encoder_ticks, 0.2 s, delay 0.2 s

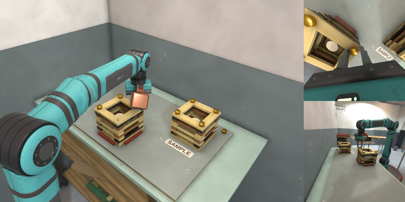R joints -23 0 98 0 82 147, 611 230 163, 0 0 -100, 82 -57 0, 33. Base. Camera 43 -439 789, 58 59 -57, 73 -69 2
1789,2046,3158,2045,2986,3724,33,0,0,2048

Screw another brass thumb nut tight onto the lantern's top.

1789,2048,3156,2046,2992,3418,33,0,0,2048
